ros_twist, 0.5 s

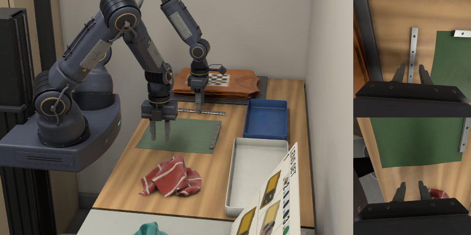R 341 -18 72, 0 0 -100, 100 -1 0, 34. L 418 354 35, 0 -1 -100, -7 -100 1, 37. Base. Camera 703 -1640 893, -17 90 -41, 98 18 -1

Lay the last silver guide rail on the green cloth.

right_twist: {linear: {x: 0.000, y: 0.000, z: 0.000}, angular: {x: 0.00, y: 0.00, z: 0.00}}
right_gripper: {position: 0.034}
left_twist: {linear: {x: 0.000, y: 0.000, z: -0.035}, angular: {x: 0.00, y: 0.00, z: 0.00}}
left_gripper: {position: 0.032}
cmd_vel: {linear: {x: 0.000, y: 0.000}, angular: {z: 0.000}}
